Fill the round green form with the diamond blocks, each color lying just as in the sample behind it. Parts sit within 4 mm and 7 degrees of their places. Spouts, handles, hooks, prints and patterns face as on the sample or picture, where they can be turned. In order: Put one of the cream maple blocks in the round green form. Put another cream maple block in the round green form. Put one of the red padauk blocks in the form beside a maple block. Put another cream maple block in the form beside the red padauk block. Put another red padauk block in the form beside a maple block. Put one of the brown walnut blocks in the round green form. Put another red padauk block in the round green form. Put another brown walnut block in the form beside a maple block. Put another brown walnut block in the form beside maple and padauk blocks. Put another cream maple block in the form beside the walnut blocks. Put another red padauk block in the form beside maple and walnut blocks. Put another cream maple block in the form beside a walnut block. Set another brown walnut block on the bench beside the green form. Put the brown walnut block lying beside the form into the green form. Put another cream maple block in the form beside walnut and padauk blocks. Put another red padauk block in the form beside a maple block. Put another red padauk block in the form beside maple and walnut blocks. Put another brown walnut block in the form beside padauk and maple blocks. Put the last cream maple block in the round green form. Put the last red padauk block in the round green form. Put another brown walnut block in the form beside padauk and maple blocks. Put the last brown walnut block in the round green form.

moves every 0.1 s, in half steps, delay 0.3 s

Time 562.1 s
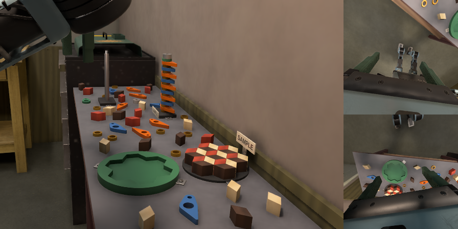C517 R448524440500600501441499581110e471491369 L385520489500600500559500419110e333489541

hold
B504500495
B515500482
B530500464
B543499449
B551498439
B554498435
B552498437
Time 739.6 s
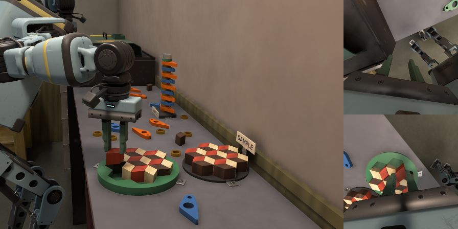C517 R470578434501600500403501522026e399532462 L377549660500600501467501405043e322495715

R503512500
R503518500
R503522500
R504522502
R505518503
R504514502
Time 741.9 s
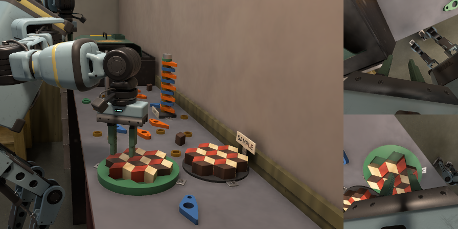C517 R475581441501600500403501525033e401534462 L377549660500600501467501405043e323495715

R550500578502512499500e548500508
R550502578502512499500e544504510
R547502578500512500500
R549498576500512500500
R549500576500512500500
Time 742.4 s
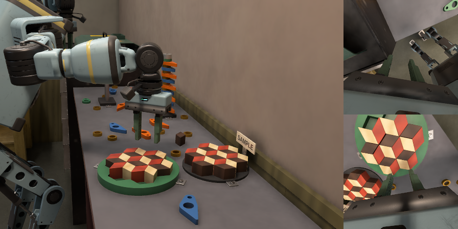C517 R489580462501600500406501535043e412534464 L377549660500600501467501405043e323495715

R549502576502512499500e558498520
R547504578502512499500e560502523
R548506575500512500500e557500526
R539512561500512500500
R526518538500510500500
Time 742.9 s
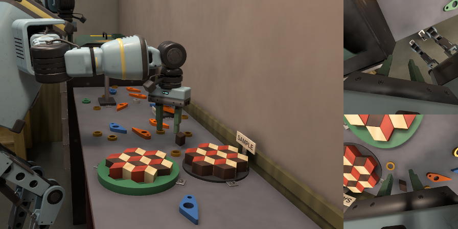C517 R503581483501600500411501546043e427533468 L377549660500600501467501405043e322496715

R512516518
R502508506
hold
hold
hold
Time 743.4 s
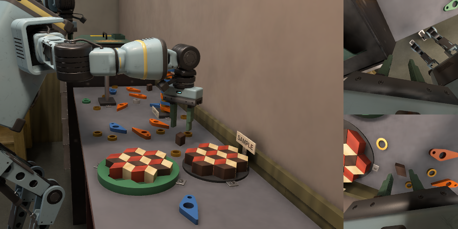C517 R511584497501600500416501553043e437532474 L377549660500600501467501406043e323495715

R500510500500502500500
R500522500
R500524500
R500520500502500499500
R500514500
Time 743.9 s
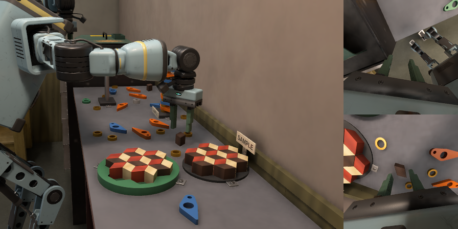C517 R511586497501600500416501554043e437532473 L377549660500600501467501405043e323495715

R500508500
hold
hold
R500500500500500500480
hold
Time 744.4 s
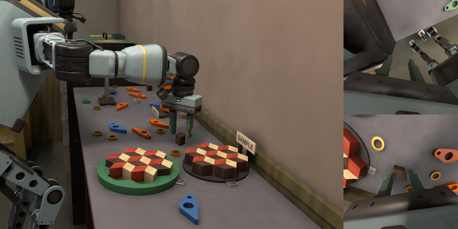C517 R511590497501600501416501554043e437532473 L377549660500600501467501405043e323495715

hold
hold
R500496500
R500480500
R499462498500498500496
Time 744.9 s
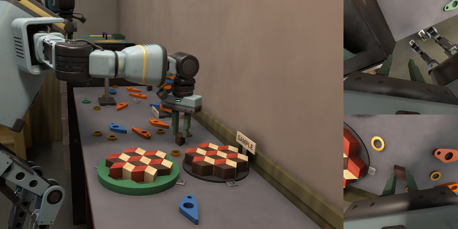C517 R511590497501600501416501554026e437532473 L377549660500600501467501405043e323495715

R497450490500494500500
R494446479500488500500e493504495
R488456466500478500500e487506493
R484468451500468500500e481504489
R481482441498466501500
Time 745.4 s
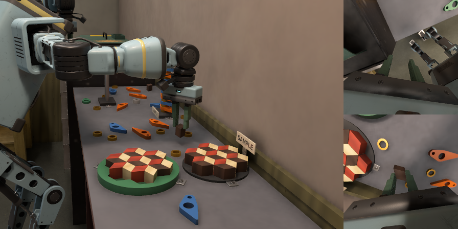C517 R511581495501600501414501551026e437532473 L377549660500600501467501405043e323495715

R479492439498466501500
R479500439500466500500
R481500438500466500500
R478502438499466498500e476506489
R478502438497466500500
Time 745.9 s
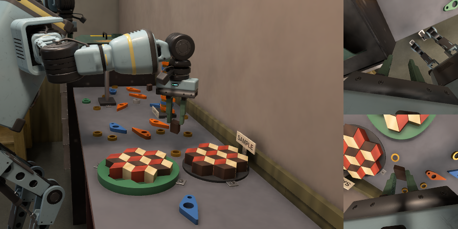C517 R506575481501600501403501524026e431533470 L377549660500600501467501406043e323495715

R479500439500466500500
R479500439500466500500
R479502439500466500500
R481500438498466501500e486500496
R480500437498466501500e492502496
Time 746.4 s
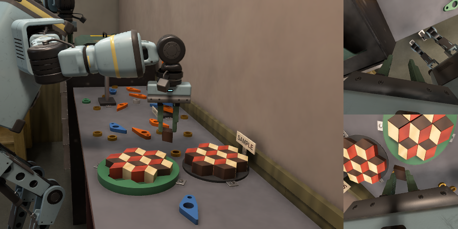C517 R500575464501600501400501492026e424533467 L377549660500600501467501405043e322496715

R478502438500464500500e489498496
R479502439499464498500e489496496
R479500439499466498500e490496498
R478500438498466501500e497494500
R478502438498466501500e503496500
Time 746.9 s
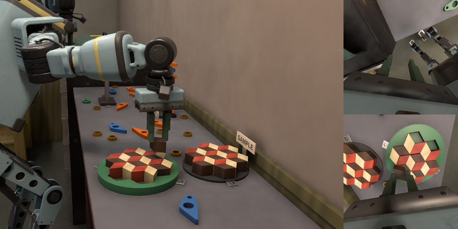C517 R494576447501600501408501460026e420532466 L377549660500600500467500405043e323495715

R479502439500468500500
R481504441500470500500
R485508453497476500500
R490512469497486500500
R495508484500494500500
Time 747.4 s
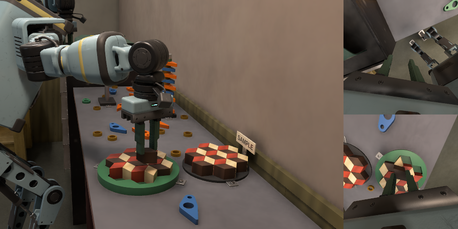C517 R488576431501600501425501434026e420531466 L377549660500600501467501406043e323495715

R499502496500498500500
hold
hold
R500508500
R503516500
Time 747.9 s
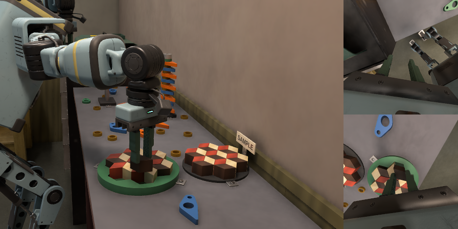C517 R487578425501600500432501427026e421531466 L377549660500600501467501405043e322495715

R503520500
R501522502
R500520503503500500500
R501518504
R501514504500500500500
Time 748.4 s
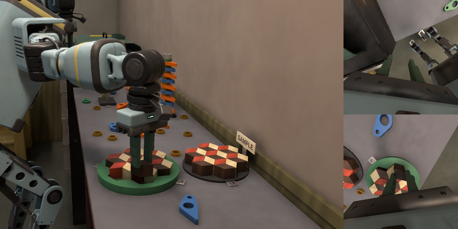C517 R487581425501600500432501427026e421531466 L377549660500600501467501406043e323495715

R500512503
R500512500
R502510499
R502506499
hold
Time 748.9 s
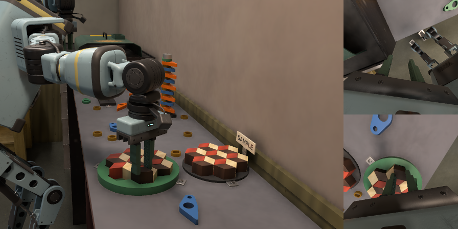C517 R487585426501600501432501427026e421533466 L377549660500600501467501406043e323495715

hold
R500500500500500500510
hold
R500496500
R497482505e493504498
R494470515e485496494
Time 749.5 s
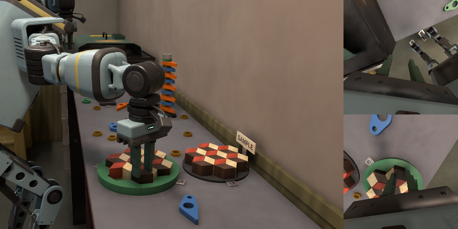C517 R487587425501600501432501427028e421534466 L377549660500600501467501406043e323495715

R486472543500502500493e457500488
R476478569500502500507
R469488589500504500500
R468494600e433510490
R470498606503506500500e444514494
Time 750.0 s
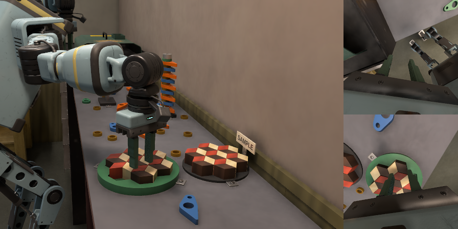C517 R486582430501600501431501427029e417533465 L377549660500600501467501406043e323495715

R473496607503506500500e459514497
R476494607503506500500e470500498
R478494610503506500500e480476498
R481492610e494478499
R484492611501504502500e502492499
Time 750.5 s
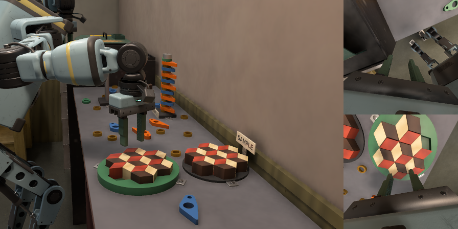C517 R478580456501600500428501430043e401536462 L377549660500600501467501405043e323495715

R487490611503506500500e513500500
R490490611503506500500e527500501
R491490610501506502500e538496503
R492486612501506502500e551492505
R494486610e560496508
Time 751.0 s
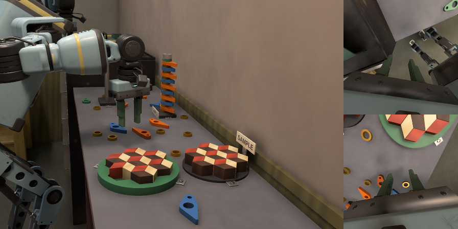C517 R473577486502600501425502434043e399533462 L377549660500600501467501405043e323495715

R495486609503504500500e570498513
R497486608503506500500e582496521
R498486609501506502500e588492526
R498486609500506500500e597492537
R498484609
